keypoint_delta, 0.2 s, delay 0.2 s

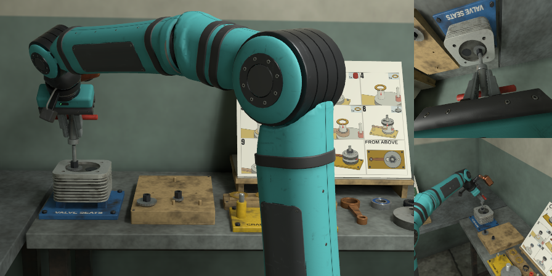R -289 333 1291, -1 84 54, -100 0 -3, 18. Camera 1354, 1 26 97, 100 -2 0

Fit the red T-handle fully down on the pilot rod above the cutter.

R501511500482501499517500500
